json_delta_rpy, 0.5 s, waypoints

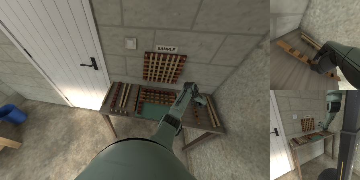R 600 -509 42, 0 -4 -100, -18 -98 4, 2, tips 19 41 149, 21 71 150, 8 52 83, -13 48 74. Base. Head 1 49. Camera 108 1 796, 65 1 -76, 2 -100 0

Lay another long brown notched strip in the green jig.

{"arm": {"position": {"x": -0.7, "y": 50.5, "z": 45.3}, "rotation": {"roll": -1.9, "pitch": 0.1, "yaw": 13.5}, "grip": 0.00, "thumb": {"thumb_x": 1.2, "thumb_y": 11.1, "thumb_z": -3.8}, "index": {"index_x": 1.8, "index_y": -10.8, "index_z": -3.6}, "middle": {"middle_x": 0.1, "middle_y": 0.2, "middle_z": -6.6}, "ring": {"ring_x": 0.0, "ring_y": 1.8, "ring_z": -5.8}}, "base": {"forward": 0.0, "left": 0.0, "turn_left": -0.1}, "head": {"pan": 0.0, "tilt": 0.2}}
